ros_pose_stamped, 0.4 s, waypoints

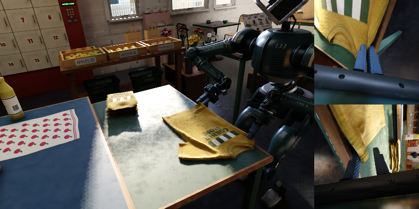R 379 -198 29, 92 -1 -40, 40 -1 92, 28. L 371 182 27, 54 0 -84, -84 1 -54, 5. Base. Camera 1036 695 618, -35 -81 -47, -90 43 -7
right_pose: {position: {x: 0.3787, y: -0.1979, z: 0.0286}, orientation: {x: 0.596, y: 0.587, z: 0.387, w: 0.386}}
right_gripper: {position: 0.0279}
left_pose: {position: {x: 0.3710, y: 0.1820, z: 0.0266}, orientation: {x: -0.677, y: 0.680, z: -0.198, w: 0.201}}
left_gripper: {position: 0.0045}
base: {forward: 0.0000, left: 0.0000, turn_left: 0.000}

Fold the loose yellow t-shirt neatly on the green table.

right_pose: {position: {x: 0.3729, y: -0.2256, z: 0.0298}, orientation: {x: 0.595, y: 0.585, z: 0.391, w: 0.388}}
left_pose: {position: {x: 0.3709, y: 0.1820, z: 0.0267}, orientation: {x: -0.676, y: 0.680, z: -0.200, w: 0.201}}
left_gripper: {position: 0.0000}
base: {forward: 0.0005, left: 0.0000, turn_left: 0.000}
